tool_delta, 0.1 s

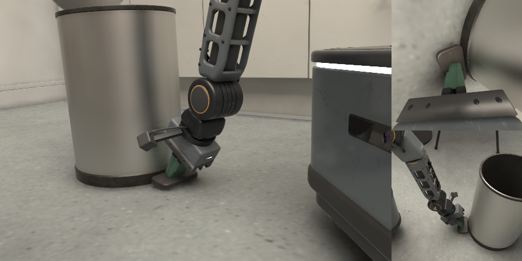R -50 230 687, -42 80 43, -56 -60 56, 0. Camera 259, -1 22 98, 100 5 0

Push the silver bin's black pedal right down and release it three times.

R500503492501500500501
